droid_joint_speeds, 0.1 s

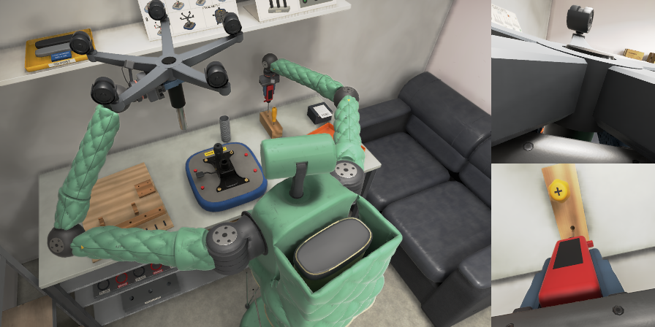R joints 86 49 -86 64 -93 89 -155, 961 -527 1030, 0 0 -100, 17 98 0, 42. L joints 81 54 -32 121 142 -44 -18, 531 144 1632, -4 -100 7, -100 4 0, 49. Torso joints 729. Base. Camera -407 455 2251, 58 -34 -74, -53 -85 -3

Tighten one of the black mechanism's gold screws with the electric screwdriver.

[0.00, 0.00, 0.00, 0.00, 0.00, 0.00, 0.00, 0.71, 0.00, 0.00, 0.00, 0.00, 0.00, 0.00, 0.00, 0.64, 0.000, 0.000, 0.000, 0.00]
